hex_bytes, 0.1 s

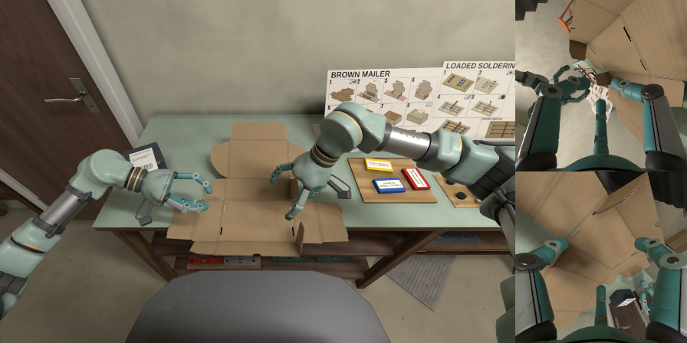R 91 483 334, -32 95 -2, -90 -31 -30, 109, tips 0 -62 147, 53 31 147, -56 32 147. L -144 489 327, 87 49 -2, -48 86 14, 36, tips 0 26 147, 23 -13 146, -22 -13 146. Base. Head 0 49. Camera 1460, 0 75 66, 100 0 0

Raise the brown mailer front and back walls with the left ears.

7EC82685E85183D73C47B8007CD8007F17F88008187F27FF8068297C485A8256BDBE7800800800800800800800800800800800800800800
